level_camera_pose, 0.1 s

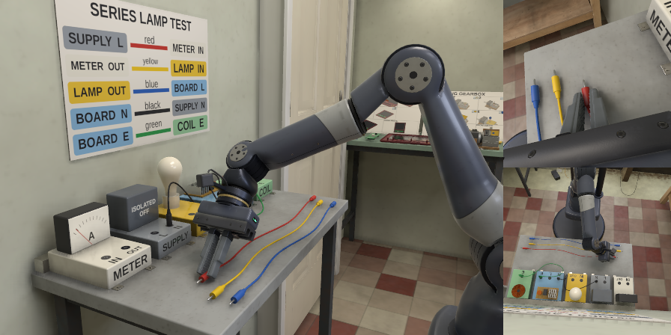R -76 338 666, -31 75 -59, -88 0 47, 11. Base. Camera 356, 0 22 98, 100 0 0
R481585417469575441412500547011 B500500500

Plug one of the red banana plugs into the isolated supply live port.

R480578417470578445409495542000
